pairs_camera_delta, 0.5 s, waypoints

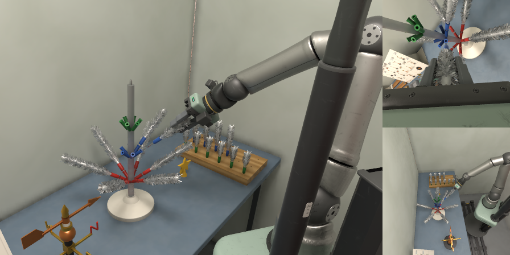R -41 -4 1036, -77 50 41, 62 44 65, 31. Base. Camera 787, 8 -89 -45

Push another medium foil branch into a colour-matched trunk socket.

position x=-17 y=+9 z=+9 rotation rx=+0.1 ry=+0.0 rz=+0.2 grip=-4 | base forward=+0 left=+0 turn_left=+0.0
